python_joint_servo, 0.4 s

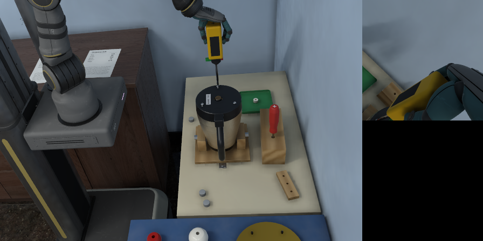R joints 44 2 48 100 -4 41 6, 521 37 377, 2 2 -100, 100 1 2, 36, tips 12 12 104, 18 60 105, 4 61 105. Torso joints 527. Base. Camera 550 -928 952, -13 73 -67, 99 6 -13
arm.servo_j([0.769, 0.038, 0.840, 1.739, -0.064, 0.712, 0.096])
arm.gripper.move(0.036)
arm.move_thumb(0.012, 0.012, 0.104)
arm.move_index(0.018, 0.060, 0.105)
arm.move_middle(0.004, 0.061, 0.105)
torso.move(0.527)
base.move(0.000, 0.000, 0.000)

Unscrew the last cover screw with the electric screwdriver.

arm.servo_j([0.777, 0.031, 0.831, 1.741, -0.042, 0.710, 0.070])
arm.gripper.move(0.021)
arm.move_thumb(0.015, 0.047, 0.093)
arm.move_index(0.017, 0.037, 0.097)
arm.move_middle(0.004, 0.048, 0.101)
